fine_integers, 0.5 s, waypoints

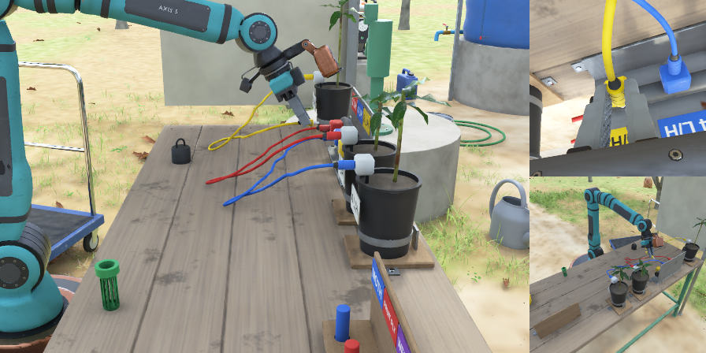R 735 85 139, 50 -4 -87, 9 100 1, 14. Camera 613 -1231 495, 2 94 -35, 100 -2 -1
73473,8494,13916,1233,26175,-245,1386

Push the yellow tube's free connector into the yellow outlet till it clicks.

75223,8124,8320,68,26157,41,6
